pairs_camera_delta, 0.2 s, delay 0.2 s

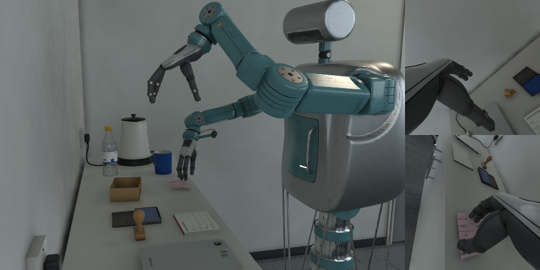R -56 153 1538, 1 98 18, -39 17 -90, 54, tips 15 13 124, 21 81 126, 4 81 126. L -71 -97 1020, 0 99 16, 97 -4 23, 96, tips 15 12 123, 21 -106 124, 4 -106 125. Camera 454, 0 -99 -16

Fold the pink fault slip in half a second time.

R: position x=-3 y=+0 z=-1 rotation rx=-0.5 ry=-17.5 rz=-2.7 grip=+7 thumb thumb_x=+0 thumb_y=-4 thumb_z=+0 index index_x=+0 index_y=+3 index_z=+0 middle middle_x=+0 middle_y=+4 middle_z=+0 | L: position x=+0 y=+0 z=+0
